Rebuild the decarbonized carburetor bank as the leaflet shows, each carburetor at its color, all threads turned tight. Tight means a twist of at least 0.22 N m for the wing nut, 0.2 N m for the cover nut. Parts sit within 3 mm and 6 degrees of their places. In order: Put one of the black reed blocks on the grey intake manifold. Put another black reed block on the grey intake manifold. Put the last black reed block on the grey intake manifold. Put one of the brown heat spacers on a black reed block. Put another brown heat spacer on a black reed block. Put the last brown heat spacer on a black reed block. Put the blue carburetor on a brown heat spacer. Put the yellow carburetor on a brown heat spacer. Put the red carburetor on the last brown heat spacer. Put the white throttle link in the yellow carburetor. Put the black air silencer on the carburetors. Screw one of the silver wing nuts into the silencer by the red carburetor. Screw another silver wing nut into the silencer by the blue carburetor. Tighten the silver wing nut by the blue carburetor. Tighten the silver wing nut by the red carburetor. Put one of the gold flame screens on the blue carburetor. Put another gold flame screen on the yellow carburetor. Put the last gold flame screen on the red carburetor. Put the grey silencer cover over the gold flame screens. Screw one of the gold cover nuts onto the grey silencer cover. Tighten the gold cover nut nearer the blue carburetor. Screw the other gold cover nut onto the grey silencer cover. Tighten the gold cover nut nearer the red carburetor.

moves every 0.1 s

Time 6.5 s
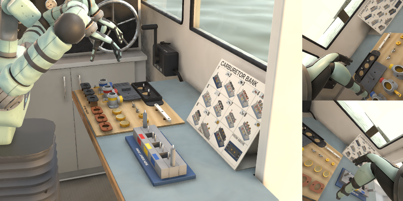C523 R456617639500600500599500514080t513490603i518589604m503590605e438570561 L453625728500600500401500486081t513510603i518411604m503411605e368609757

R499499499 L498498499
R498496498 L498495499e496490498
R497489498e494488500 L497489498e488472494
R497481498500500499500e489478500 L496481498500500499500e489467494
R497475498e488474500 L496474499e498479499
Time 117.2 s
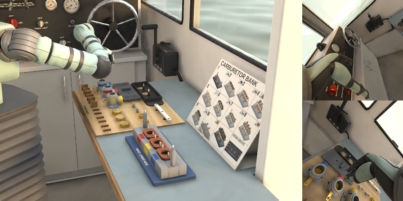C523 R447655729500600500595500532001t513532605i518546606m503545606e449630653 L333599796500600500437500423081t513510603i518411604m503411605e251580756

R497504505500499500500t500491500i500510500m500511500
R492509513500497500500t500485500i500516500m500513499
R489515520500495500500t500482500i500518500m500517500
R487520524500494500500t500484500i500516500m500517500
R487520522500495500500
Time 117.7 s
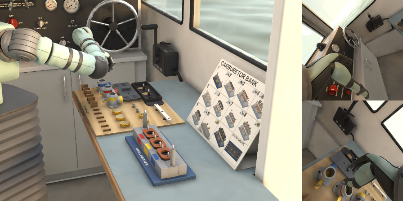C523 R443663738500600500593500538038t513514605i518565606m503564605e444633659 L333599796500600500437500423081t513510603i518411604m503411605e251580756

R489518519501496500500
R492515513501496500500
R495512507
R498507502
hold
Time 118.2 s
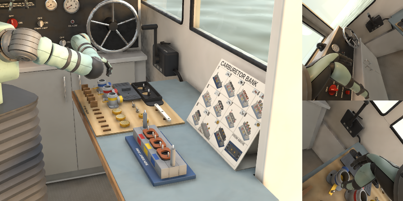C523 R439671745500600500591500542049t513509605i518570605m503571605e440635663 L333599796500600500437500423081t513510603i518411604m503411605e251580756

hold
hold
hold
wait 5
R500506498
R500513497
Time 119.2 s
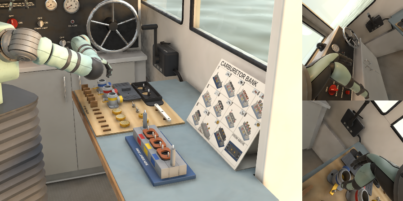C523 R439673745500600500591500542049t513509605i518570605m503571605e440635663 L333599796500600500437500423081t513510603i518411604m503411605e251580756

R500513498
R501510498
R500505498
hold
R500499499
hold
Rt500504500i500498500m500497500
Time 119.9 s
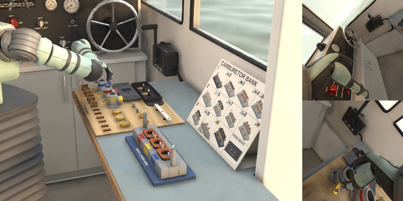C523 R439677745500600500591500542049t513509605i518570605m503571605e439637662 L333599796500600500437500423081t513510603i518411604m503411605e251580756

Rt500506500i500495500m500495500
Rm500495500
Rt500504500i500495500m500495500
Rt500504500i500495500m500495500
Rt500505500i500495500m500495500
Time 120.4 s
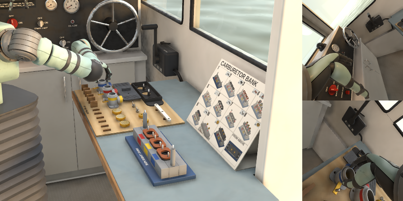C523 R439677745500600500591500543036t513515605i518563606m503564606e439637662 L333599796500600500437500423081t513510603i518411604m503411605e251580756

Rt500501500i500494500m500498500
Rt500503499i500498499
Rt500510498i500495499m500497499
Rt501516496i500492498m500495498
Rt501514497i500493498m500496498
